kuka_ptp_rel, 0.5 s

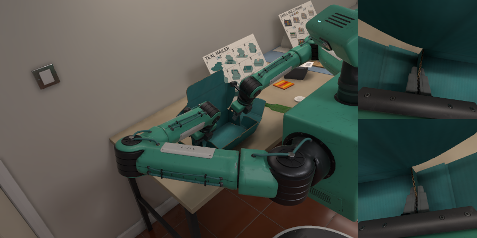R joints 96 38 -103 119 62 -76 86, 568 -124 825, 44 1 -90, 1 -100 -1, 3. L joints 96 37 -104 119 63 -76 87, 567 122 823, 44 0 -90, 0 -100 -1, 2. Torso joints 492. Base. Camera -179 680 1543, 71 -46 -53, -62 -77 -17

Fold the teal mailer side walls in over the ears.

R: PTP_REL {A1 0.58, A2 0.31, A3 -0.19, A4 3.79, A5 -4.90, A6 -1.51, A7 3.81}
R: GRIP(26.4)
L: PTP_REL {A1 0.03, A2 0.14, A3 0.07, A4 0.33, A5 -0.05, A6 -0.05, A7 0.30}
L: GRIP(0.0)
